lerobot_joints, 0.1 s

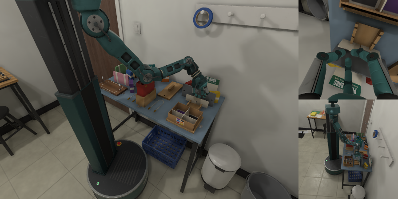R joints -37 31 71 -43 -73 -97, 580 276 112, 30 17 -94, -78 61 -14, 17, tips 0 -17 153, 14 8 153, -15 8 153. Torso joints 740. Base. Camera 474 -566 680, -23 76 -61, 96 28 -2
{"j1.pos": -36.8, "j2.pos": 30.7, "j3.pos": 71.2, "j4.pos": -42.7, "j5.pos": -73.2, "j6.pos": -97.5, "grip.pos": 11, "thumb_x.pos": 0.0, "thumb_y.pos": -16.9, "thumb_z.pos": 152.9, "index_x.pos": 14.3, "index_y.pos": 8.3, "index_z.pos": 152.8, "middle_x.pos": -14.5, "middle_y.pos": 8.4, "middle_z.pos": 152.9, "t1.pos": 740.1, "forward.pos": 0.0, "left.pos": 0.0, "turn_left.pos": 0.0}

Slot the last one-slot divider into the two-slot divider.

{"j1.pos": -37.3, "j2.pos": 27.7, "j3.pos": 74.6, "j4.pos": -39.8, "j5.pos": -64.0, "j6.pos": -110.7, "grip.pos": 12, "thumb_x.pos": 0.0, "thumb_y.pos": -17.1, "thumb_z.pos": 152.2, "index_x.pos": 14.2, "index_y.pos": 8.0, "index_z.pos": 152.4, "middle_x.pos": -14.3, "middle_y.pos": 8.1, "middle_z.pos": 152.7, "t1.pos": 740.1, "forward.pos": 0.1, "left.pos": 0.0, "turn_left.pos": 0.0}
